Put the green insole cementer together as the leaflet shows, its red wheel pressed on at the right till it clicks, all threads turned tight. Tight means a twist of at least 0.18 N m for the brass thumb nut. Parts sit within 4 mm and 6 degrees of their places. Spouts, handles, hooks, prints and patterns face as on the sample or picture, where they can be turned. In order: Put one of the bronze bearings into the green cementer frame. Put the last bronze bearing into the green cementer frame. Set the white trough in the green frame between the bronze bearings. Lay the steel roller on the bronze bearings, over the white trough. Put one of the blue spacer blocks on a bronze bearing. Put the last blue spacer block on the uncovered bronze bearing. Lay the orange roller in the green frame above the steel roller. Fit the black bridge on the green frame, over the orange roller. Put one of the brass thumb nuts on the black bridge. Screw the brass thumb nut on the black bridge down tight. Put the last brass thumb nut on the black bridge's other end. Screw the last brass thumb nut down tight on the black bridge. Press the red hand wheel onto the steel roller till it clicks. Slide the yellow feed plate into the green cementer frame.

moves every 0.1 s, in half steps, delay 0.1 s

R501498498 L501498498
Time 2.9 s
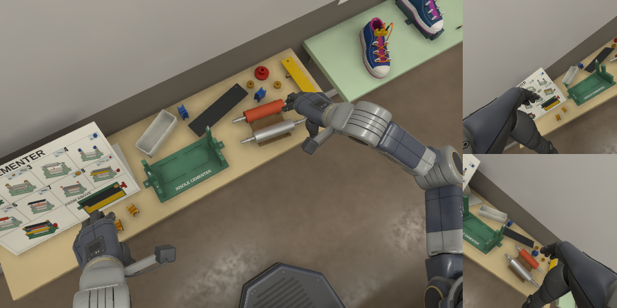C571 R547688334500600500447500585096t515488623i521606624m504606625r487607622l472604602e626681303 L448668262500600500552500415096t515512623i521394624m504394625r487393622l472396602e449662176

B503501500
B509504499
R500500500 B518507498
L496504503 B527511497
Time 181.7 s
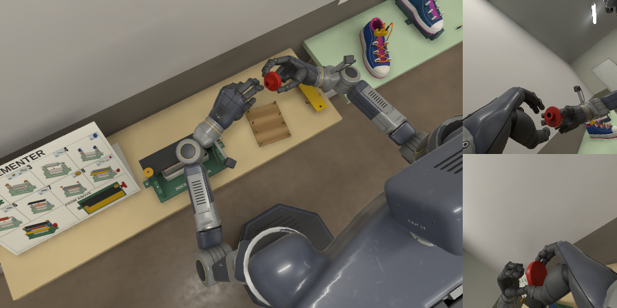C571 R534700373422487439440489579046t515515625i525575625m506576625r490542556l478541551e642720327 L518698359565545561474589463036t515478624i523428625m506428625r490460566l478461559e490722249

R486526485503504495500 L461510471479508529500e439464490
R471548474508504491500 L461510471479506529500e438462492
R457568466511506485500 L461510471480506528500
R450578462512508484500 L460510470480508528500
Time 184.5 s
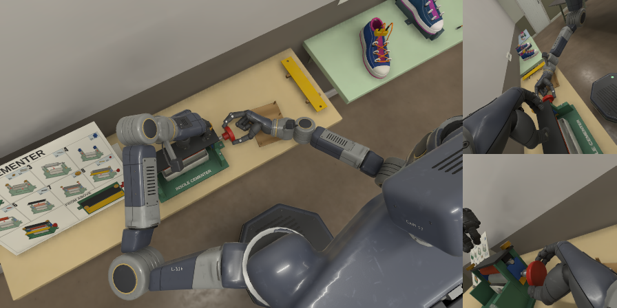C571 R505747353414525455451486586046t515515625i525575625m506576625r490542556l478541551e626728310 L480713332501600500418501443036t515478624i523428625m506428625r490460566l478461559e454684247

hold
R501496498t505543486i496477494r500501500
R498496499498502503500
R497496498
R496498495
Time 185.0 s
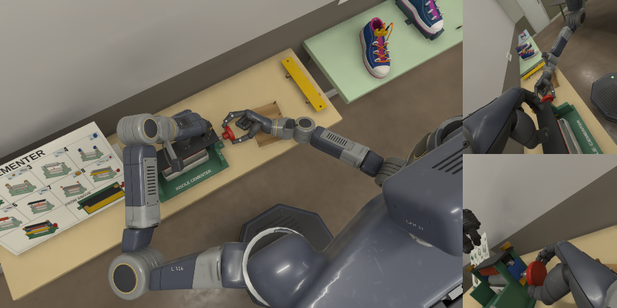C571 R505747353414524455452486586046t516514625i523576625m506576625r490543556l478541551e625729310 L480713332501600500418501443036t515478624i523428625m506428625r490460566l478461559e454684247

R496500495
R496500495
R495498493
R496498495
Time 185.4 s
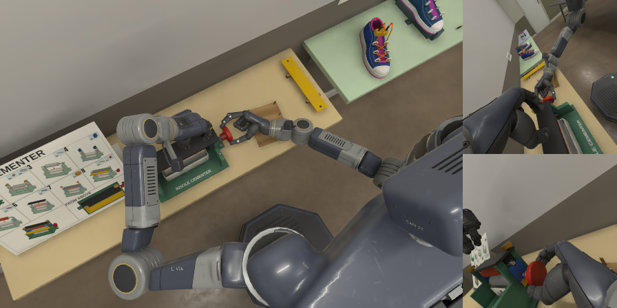C571 R503747352414524455451486586046t516514625i523576625m506576625r490543556l478541551e624729311 L480713332501600500418501443036t515478624i523428625m506428625r490460566l478461559e454684247

R498498496
hold
hold
R497498494
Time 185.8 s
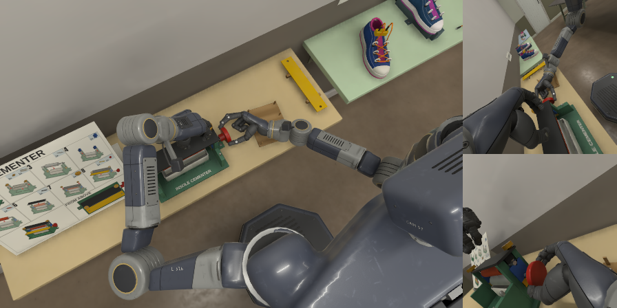C571 R502747351414524455452486586046t516514625i523576625m506576625r490543556l478541551e624729311 L480713332501600500418501443036t515478624i523428625m506428625r490460566l478461559e454684247

R488498489499500502500t503543486
R485498489
R486498488
R485498487
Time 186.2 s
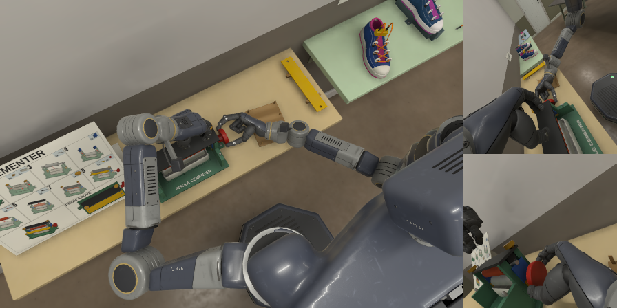C571 R500747350413523456452486587046t515514625i523575625m506576625r490543556l478541551e622729312 L480713332500600500418501443036t515478624i523428625m506428625r490460566l478461559e454684247

R479500481
R473500478
R473500475
R474500474
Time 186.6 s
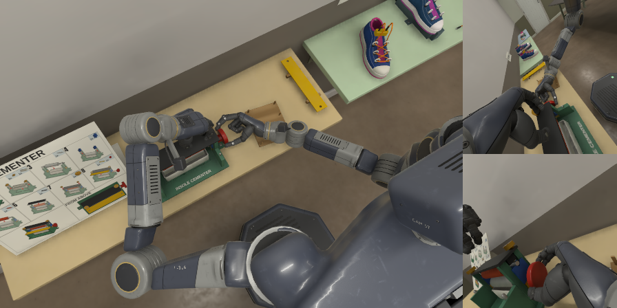C571 R499747351413523456452487587046t514512624i523573625m506573625r490543556l478541551e622728314 L481712333500600500418500443036t515478624i523428625m506428625r490460566l478461559e454684248

hold
hold
hold
R485500478
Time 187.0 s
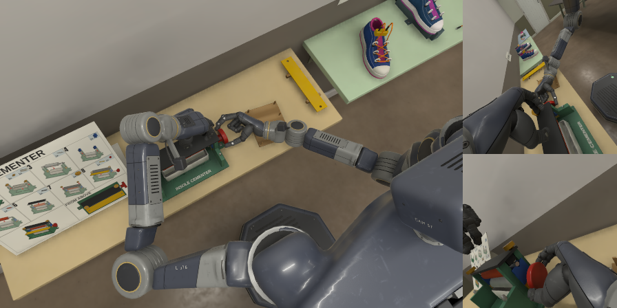C571 R498747351414523455452487587046t513510624i522571625m506572624r490543556l478541551e622728315 L481712333500600500418500443036t515478624i523428625m506428625r490460566l478461559e454684247

R496500482
R502500488
R511500493e507502483
R517500498
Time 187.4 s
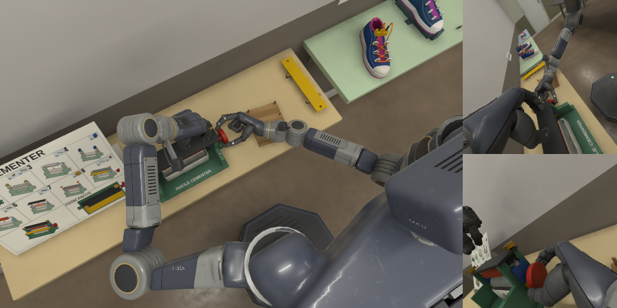C571 R499747351414523455451487586046t514511624i523573625m506573625r490543556l478541551e622728313 L479713332501600500418501443036t515478624i523428625m506428625r490460566l478461559e454684247

R520500505
R518500505t503544486i499478494m500479492
hold
hold
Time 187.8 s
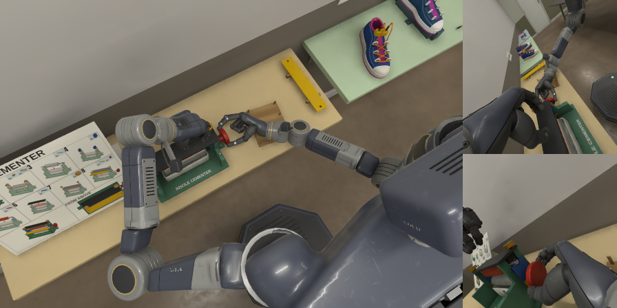C571 R501747351414523455451486586046t515514624i523575625m506575625r490543556l478541551e623729311 L479713332501600500418501443036t515478624i523428625m506428625r490460566l478461559e454684247

hold
R508498502
R502496501
R498498496
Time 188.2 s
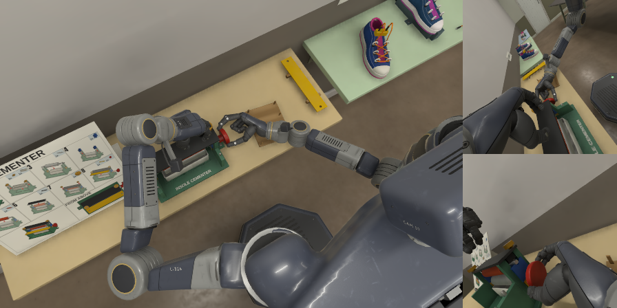C571 R501747351414523455452487587046t515514624i525574625m507575625r490543556l478541551e623729310 L479713332501600500418501443036t515478624i523428625m506428625r490460566l478461559e454684247

R494498494
R494498494
Rt502534492i497483496m499483494
Rt501512499i499494499m500494499
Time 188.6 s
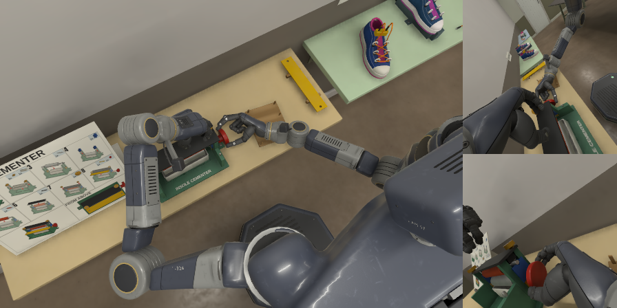C571 R500747350413523456452486587046t514513624i525574625m507575625r490543556l478541551e623729312 L480713332500600500418501443036t515478624i523428625m506428625r490460566l478461559e454684247

Rt500499500i500501500m500501500
Rt500498500i501502500m500502500
Rt500498500i500503500m500503500
Rt500497500i500504500m500504500
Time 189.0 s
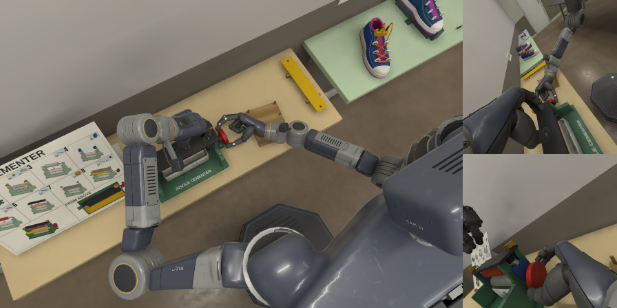C571 R499747350414523455452486587051t514510624i525576625m506577626r490543556l478541551e623729312 L480713332501600500418501443036t515478624i523428625m506428625r490460566l478461559e454684247

Rt501492500i499511500m500512500r500499502l500499503
Rt501493500i499511500m500510500r500498506
Rt501497500i499507500r500499504l501498506
Rl501499503
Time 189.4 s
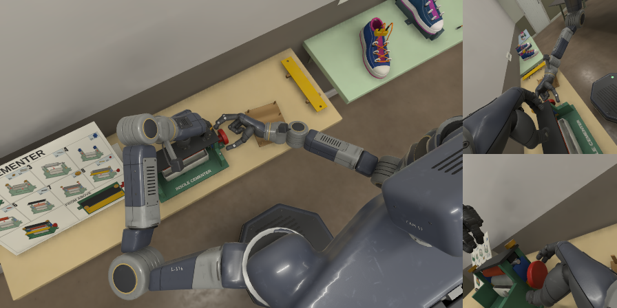C571 R499747350414523455452486586069t515503624i524587626m507588626r490541560l478540553e622729312 L480713332501600500418501443036t515478624i523428625m506428625r490460566l478461559e454684247

Rt500502500r500500502
Rl500500502
Rr500500502
Rr500500502
Rr500500502l501500502
R506498501r500500502
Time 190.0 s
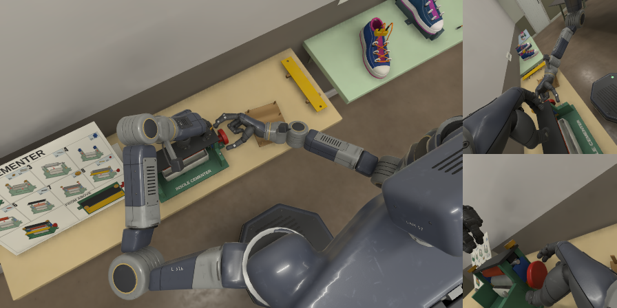C571 R499747350414523455452486586068t515505624i524588626m507588626r490541564l478539558e622729312 L480713332501600500418501443036t515478624i523428625m506428625r490460566l478461559e454684247

R523494508
R540488518503498499500t500503500i500497500m500497500r500499501
R549488530512490495500t500508500m500496499e530492524
R553492540520482493500t500502500i500498500m500498500r500499501e538484558
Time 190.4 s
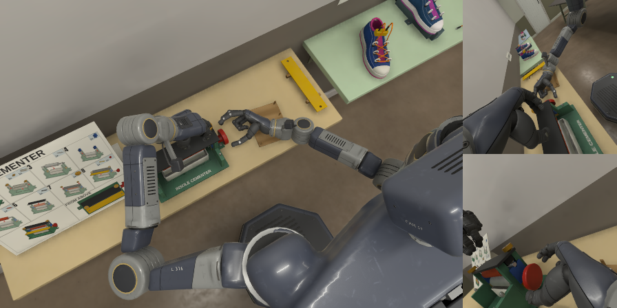C571 R506745354415526454449484584063t515508625i524586626m507586625r490540566l479539559e626728312 L480713332501600500418501443036t515478624i523428625m506428625r490460566l478461559e454684247

R551494543524478491500t500509500i500496500m500495500r500500499
R546494540527476490500t500498500i500500499m500501500r500500501
R543494538527474490500i500501500m500501500
R543494538526476492500r500500501 L502498497
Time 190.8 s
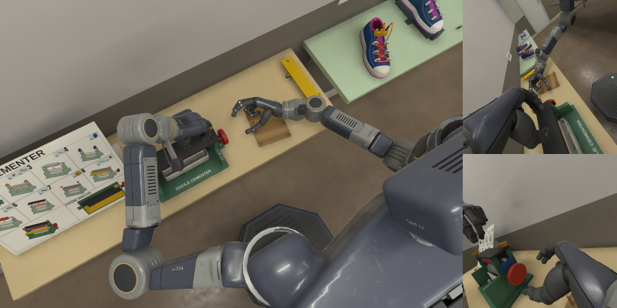C571 R517745363427542446433473569060t515510625i524585625m507585625r490540566l479539559e633723327 L480713332501600500418501443036t515478624i523428625m506428625r490460566l478461559e454684247

R543494538526476492500
R543496538527476490500e514464563
R543496538527476490500
R543496538527476490500
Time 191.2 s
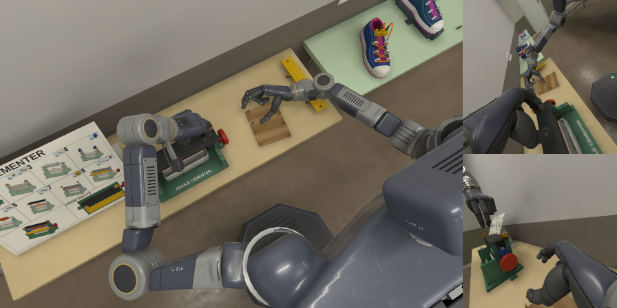C571 R527745372441559444420467549062t515508625i524586626m507585625r490540566l479539559e636716339 L480712332500600500418501443036t515478624i523428625m506428625r490460566l478461559e454684247

R543494538527476490500
R542494535527476490500
R542496535527476490500e501460547
R542496535527474490500e499458546
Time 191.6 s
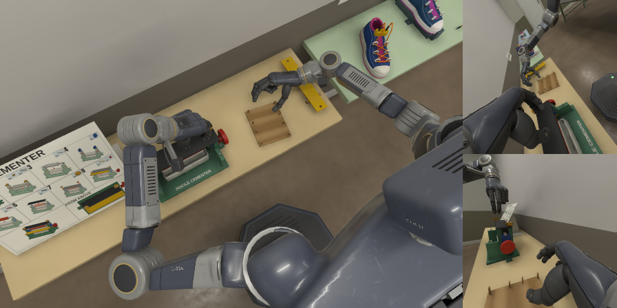C571 R536745380455572447411465529062t515508625i524586626m507585625r490540566l479539559e637710347 L480712332500600500418501443036t515478624i523428625m506428625r490460566l478461559e454684247

R544496536527474490500e495462541
R542498535527476490500e495464536
R542496535527476490500e496462532
R543496534527476490500e494464531
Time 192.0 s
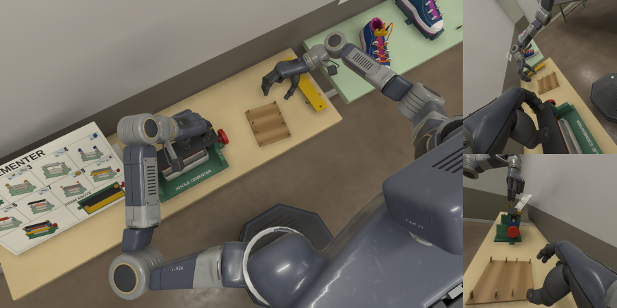C571 R545745389470585457405469504062t515508625i524586626m507585625r490540566l479539559e637702356 L480713332500600500418501443036t515478624i523428625m506428625r490460566l478461559e454684247

R543496534527476493500e495464529
R543498534527476490500
R543498534527476490500
R541498533527476490500
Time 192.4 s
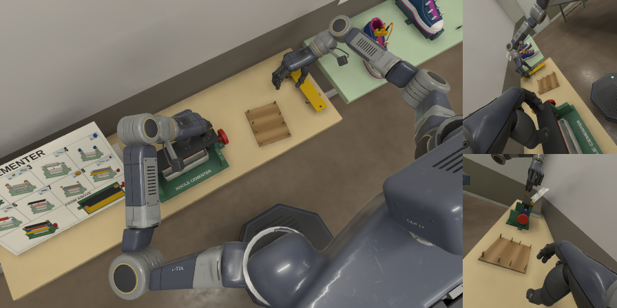C571 R557745398485595473405479478062t515508625i524586626m507585625r490540566l479539559e636692362 L480712332500600500418501443036t515478624i523428625m506428625r490460566l478461559e454684247

R541498533527476490500
R543500534527476490500
R543504534527476490500
R540510530527478490500e498478515
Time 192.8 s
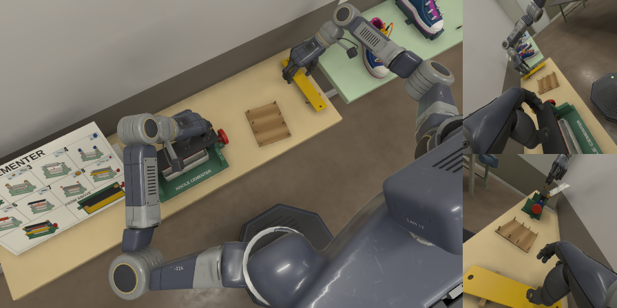C571 R566745407496600492410493458062t515508625i524586626m507585625r490540566l479539559e636687365 L480712332500600500418501443036t515478624i523428625m506428625r490460566l478461559e454684247

R529524519517484494500e496490507
R514532508508494498500e489504503
R503524502503498499500
hold
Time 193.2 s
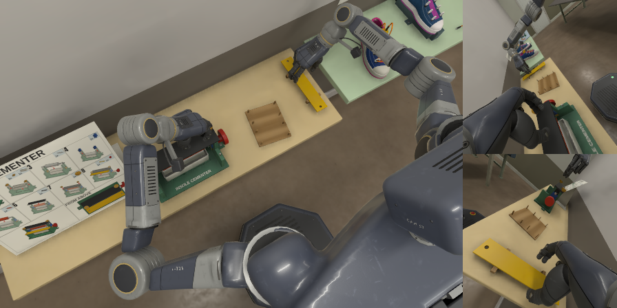C571 R570751411500600500413500450062t515508625i524586626m507585625r490540566l479539559e635686366 L480712332500600500418501443036t515478624i523428625m506428625r490460566l478461559e454684247

hold
hold
R502498497
hold
hold
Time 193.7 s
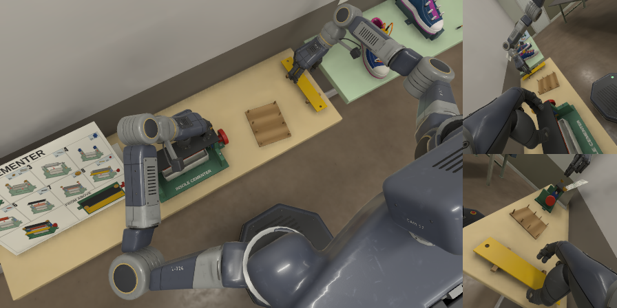C571 R570751411500600500413500450062t515508625i524586626m507585625r490540566l479539559e636687366 L480712332500600500418501443036t515478624i523428625m506428625r490460566l478461559e454684247

hold
hold
hold
R499498497
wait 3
R499512497
R499522497
R499526497
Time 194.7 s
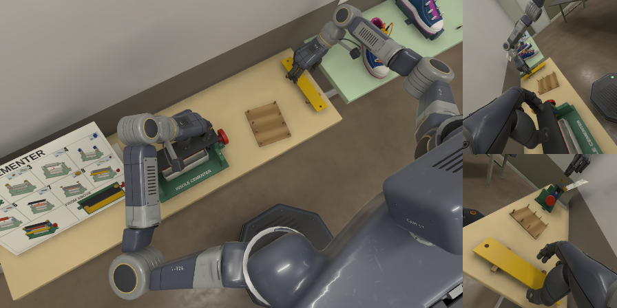C571 R570753410500600500413500451062t515508625i524586626m507585625r490540566l479539559e634688366 L480712332500600500418501443036t515478624i523428625m506428625r490460566l478461559e454684247

R501524498
R502520497
R502516497
R501510498
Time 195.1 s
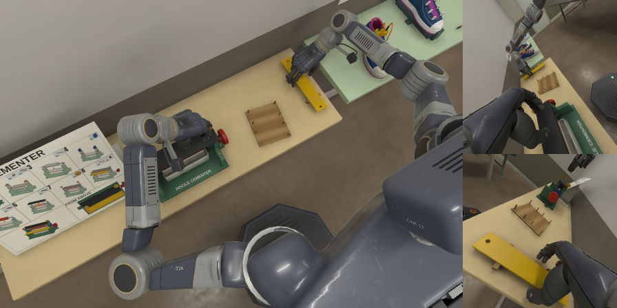C571 R570758410500600500413500450062t515508625i524586626m507585625r490540566l479539559e633690365 L480712332500600500418501443036t515478624i523428625m506428625r490460566l478461559e454684247

hold
hold
Rt500504500i500496500m500496500
Rt500505500m500495500
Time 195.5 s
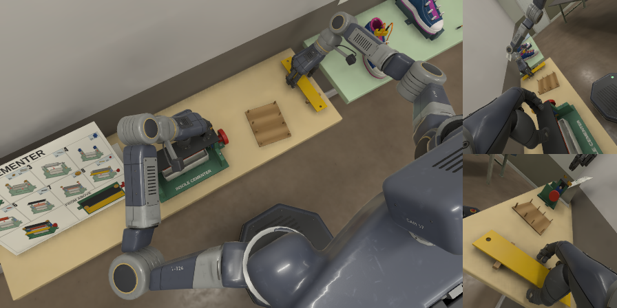C571 R570759410500600500413500450062t515508625i524586626m507585625r490540566l479539559e632690365 L480712332500600500418501443036t515478624i523428625m506428625r490460566l478461559e454684247

Ri500496500m500495500
Rt500504500i500495500m500495500
Rt500504500i500495500m500495500
Rt500504500i500495500m500495500
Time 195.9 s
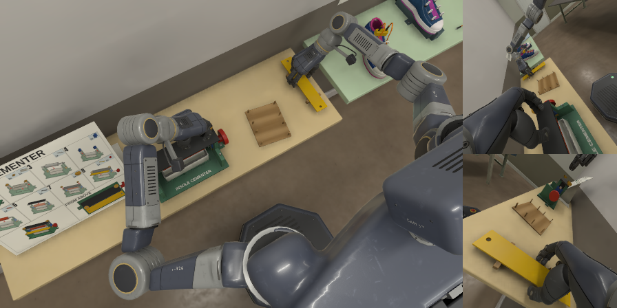C571 R570759410500600500413500450050t515514625i524580626m507579625r490540566l479539559e632690365 L480712332500600500418501443036t515478624i523428625m506428625r490460566l478461559e454684247

Rt500504500i500495500m500495500
Rt500504500i500495500m500495500
Rt500504500i500494500m500499500
Rt500501500i500499500m500499500
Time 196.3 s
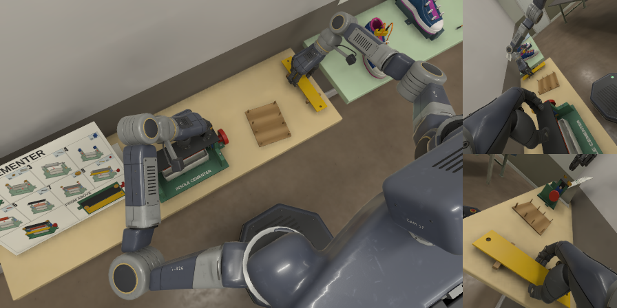C571 R570759410500600500413500450042t515517625i524574626m507574626r490540566l479539559e632690365 L480712332500600500418501443036t515478624i523428625m506428625r490460566l478461559e454684247

Rt500509499i499496499m500496499r500500498l500500499
Rt501518496i499492498m499491497r500500497l500500497
Rt502523495i499489498m499489497r500500497
Rr500500497l501500497
Rt502522495i499488498m500488497r500500497
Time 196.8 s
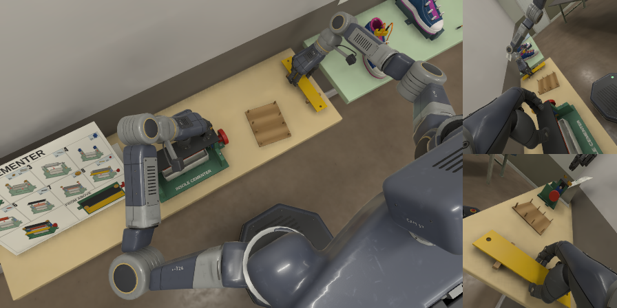C571 R570759411500600500413500450039t515519624i524573626m506573625r490540563l479539556e632690365 L480712332500600500418501443036t515478624i523428625m506428625r490460566l478461559e454684247

Rr500500497l501501498
Rr500500497l500500498
R502494497
R502476497r500501497l500500498
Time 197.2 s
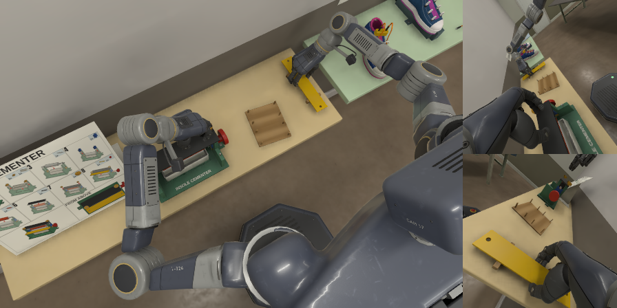C571 R570759410500600500413500450039t515518624i524573626m506573626r490540560l479540554e633690365 L480712332500600500418501443036t515478624i523428625m506428625r490460566l478461559e454684247

R501454498
R501446498
R501452498r500501498l500501499e511476509
R499470497
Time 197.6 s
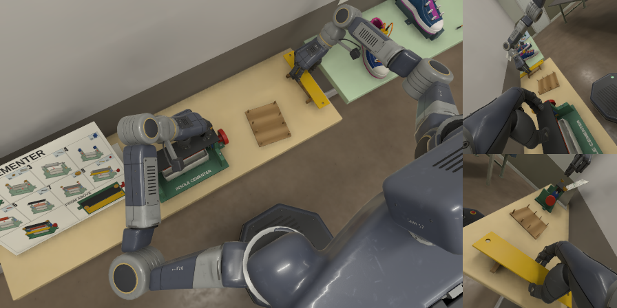C571 R570749410500600500413500450039t515518624i524573626m506573625r490541557l479540552e636686366 L480712332500600500418501443036t515478624i523428625m506428625r490460566l478461559e454684247

hold
Rr499502499l500501499
hold
hold
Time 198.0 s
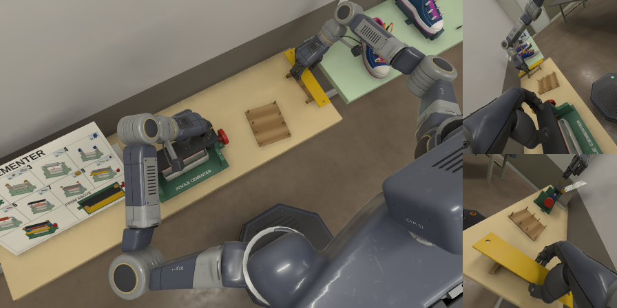C571 R570748410500600500413500450039t515518624i524573626m506573626r490543556l478541551e636685366 L480712332500600500418501443036t515478624i523428625m506428625r490460566l478461559e454684247

B497505500
B491515499
B484525499
R495492488501500498500 B478534499
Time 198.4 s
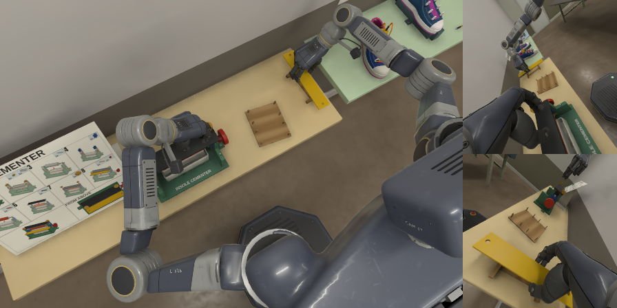C571 R568749405499600499413499451039t515518624i524573626m506572625r490543556l478542551e634685360 L477713328500600500417500444036t515478624i523428625m506428625r490460566l478461559e451684241

B473541499
B470547499
B467551499
B466553498
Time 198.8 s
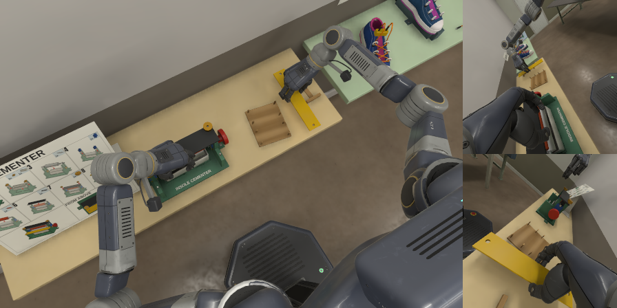C571 R556748382500600500413500451039t515518624i524573626m506573626r490543556l478542551e622685338 L466712305500600500417501444036t515478624i523428625m506428625r490460566l478461559e440684220

B467552498
B469549499
B471545499
B475540499
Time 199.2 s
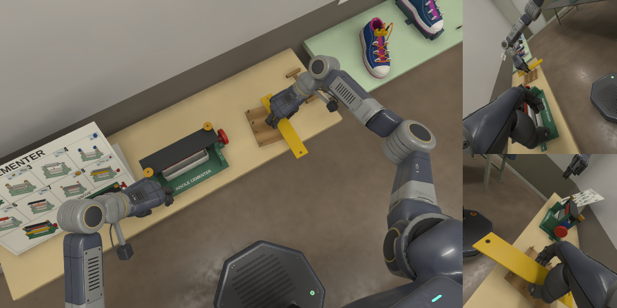C571 R544748359500600500413500451039t515518624i524573626m506573626r490543556l478542551e610685315 L453712282501600500417501444036t515478624i523428625m506428625r490460566l478461559e427684197

B480532499
B485523499
B491513499
hold
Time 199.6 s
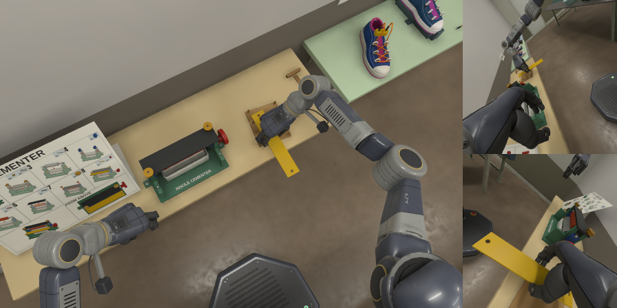C571 R538748347500600500412500452039t515518624i524573626m506573626r490543556l478542551e604685303 L447713270501600501417501444036t515478624i523428625m506428625r490460566l478461559e421684186

hold
hold
hold
Rt501523494
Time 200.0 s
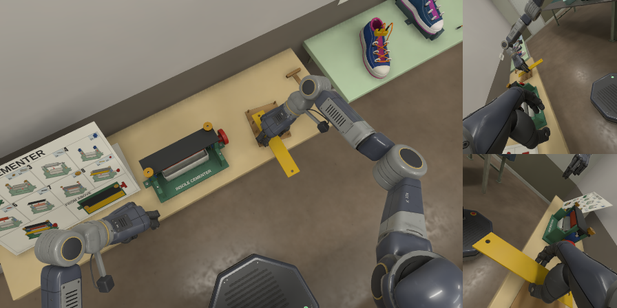C571 R539748349500600500412500452039t515518624i524573626m506573626r490543556l478542551e605685303 L448713272500600500417500444036t515478624i523428625m506428625r490460566l478461559e421684186

hold
hold
hold
hold
